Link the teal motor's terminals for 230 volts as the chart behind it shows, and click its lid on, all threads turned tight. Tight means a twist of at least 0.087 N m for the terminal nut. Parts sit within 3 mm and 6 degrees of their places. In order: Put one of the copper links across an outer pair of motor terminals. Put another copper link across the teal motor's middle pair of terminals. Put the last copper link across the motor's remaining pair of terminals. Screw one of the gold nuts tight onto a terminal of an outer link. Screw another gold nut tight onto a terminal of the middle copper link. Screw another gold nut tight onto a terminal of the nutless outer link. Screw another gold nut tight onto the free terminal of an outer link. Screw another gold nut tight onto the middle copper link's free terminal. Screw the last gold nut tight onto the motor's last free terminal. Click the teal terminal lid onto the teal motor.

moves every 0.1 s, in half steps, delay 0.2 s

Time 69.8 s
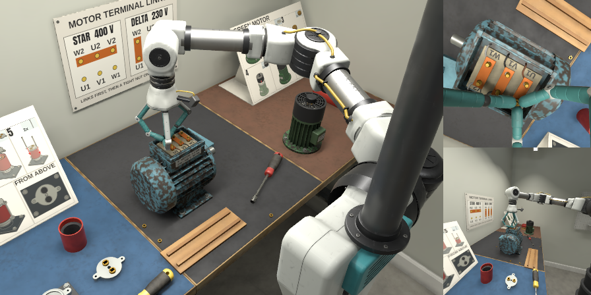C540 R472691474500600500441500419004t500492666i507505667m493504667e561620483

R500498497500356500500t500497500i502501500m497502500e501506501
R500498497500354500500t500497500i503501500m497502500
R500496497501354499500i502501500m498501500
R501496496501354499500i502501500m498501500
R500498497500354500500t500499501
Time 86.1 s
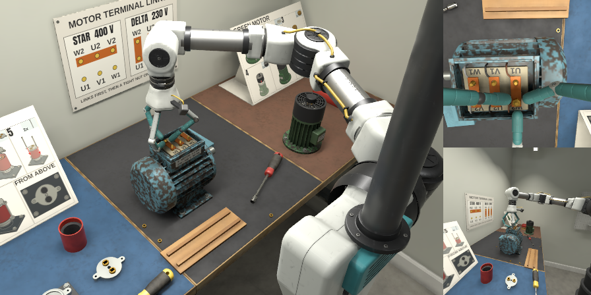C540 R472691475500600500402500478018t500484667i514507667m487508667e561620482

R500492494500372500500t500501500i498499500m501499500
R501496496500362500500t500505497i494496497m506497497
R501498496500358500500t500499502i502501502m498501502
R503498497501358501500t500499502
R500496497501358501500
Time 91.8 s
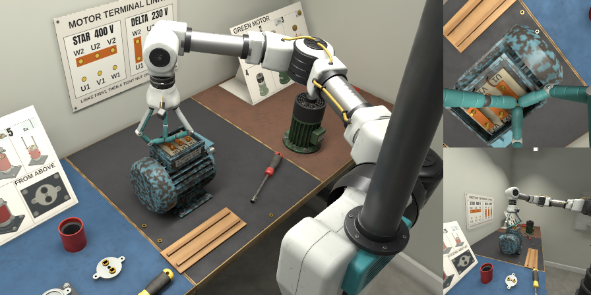C540 R472691475500600500411500545004t500492666i507504667m493505667e560626483

R499500499500520500500
R500500497500522500500
R500500497500522500500
R500500497501518499500
R500500497501512499500
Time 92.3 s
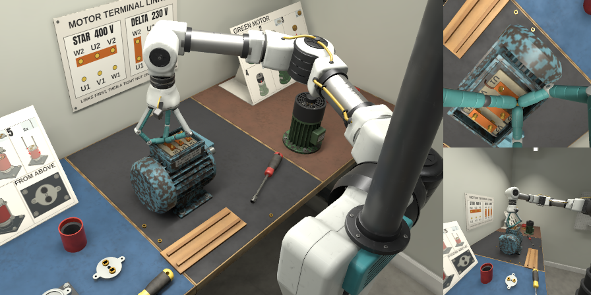C540 R472691475500600500418500557004t500492666i508504667m493505667e560625483

R499500496500510500500
R500500497500508500500
R500500497500508500500
R499500496500508500500
R499500496500508500500
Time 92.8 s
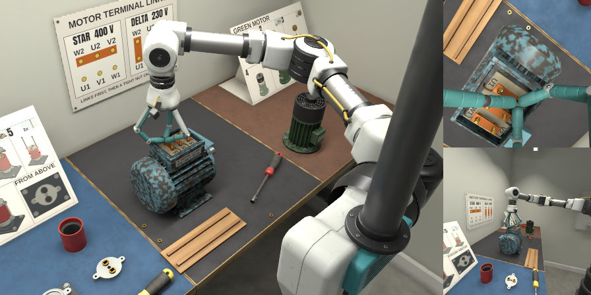C540 R472691475500600500423500563004t500492666i508504667m493505667e560625483

R499500496500508500500
R499500496500508500500
R500500497500508500500
R500500497500508500500
R499500496500508500500
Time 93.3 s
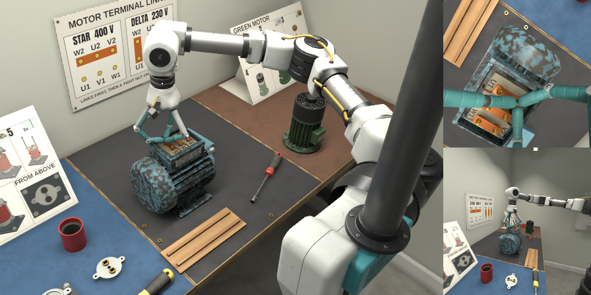C540 R472691475500600500426500568004t500492666i508504667m493505667e560625483

R499500496501508499500
R499500496501508499500
R499500496500508500500
R499500496500508500500
R499500496500508500500
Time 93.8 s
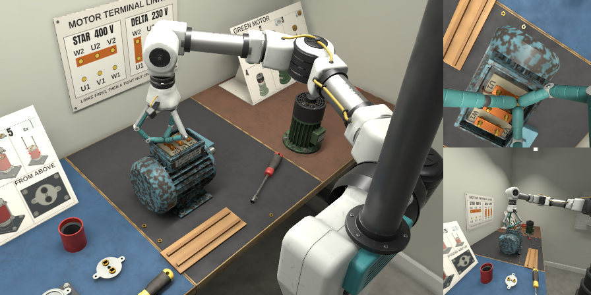C540 R472691475500600500430500571004t500492666i508504667m493505667e560625483

R499500496500508500500
hold
hold
hold
Rt500512493i483492490m514490490
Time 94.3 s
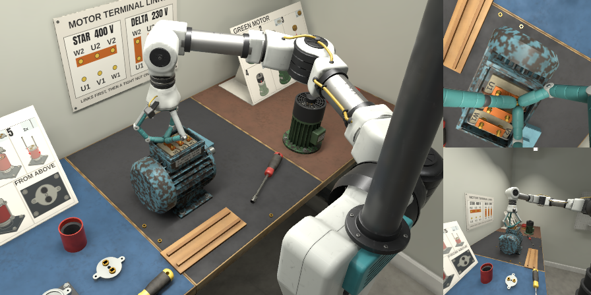C540 R472691475500600500433500574004t500492666i508504667m493505667e560625483

Rt500504498i494497497m505496497
Rt500499500i500500501m500500501
Rt500498500i501501500m499501500
Rt500498500i502501500m498501500
R500500497t500497500i503502500m498501500
Rt500494501i505503500m495503500
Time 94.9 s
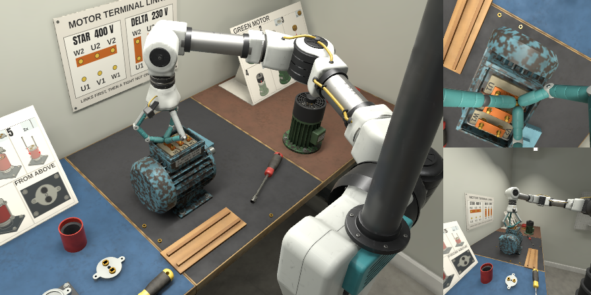C540 R472691475500600500433500575006t500491666i509504668m492506667e560625483

Rt500493501i504503500m495502500
Rt500496501
hold
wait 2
R500484497
R501466496501502499500
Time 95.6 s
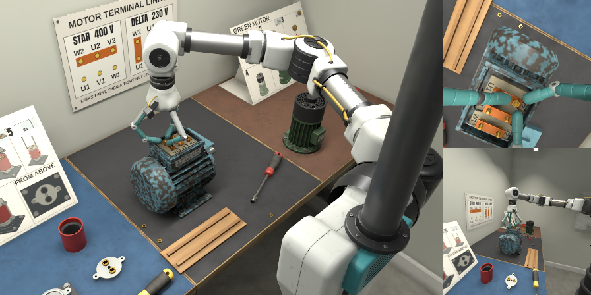C540 R472691475500600500433500575019t500484667i514508668m486508667e560625483

R517444491500508500500
R540434486500514500500
R581452479500526500500
R616484471500536500500
R636520466500542500500
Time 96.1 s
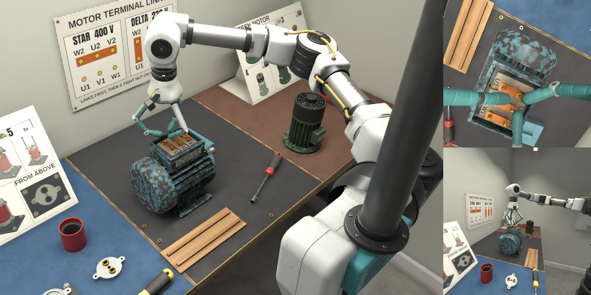C540 R476683474500600500438500578019t500484667i514508668m486508667e566621484

R638542463499540499500
R636558463499538499500
R630566463499536499500e627530502
R626574464499536499500
R622580466500534497500
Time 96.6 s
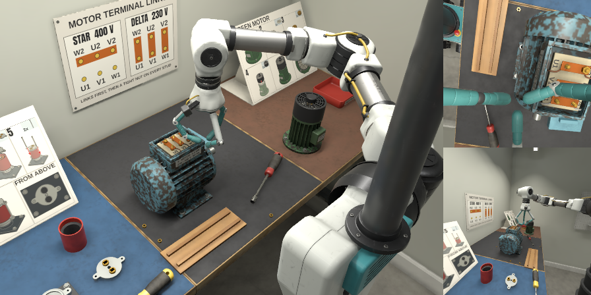C540 R505689467499600500463499593019t500484667i514508668m486508667e593626488

R617588467499532499500
R613592468499532499500
R609598470499530499500
R602604471499528499500
R588610474499522499500
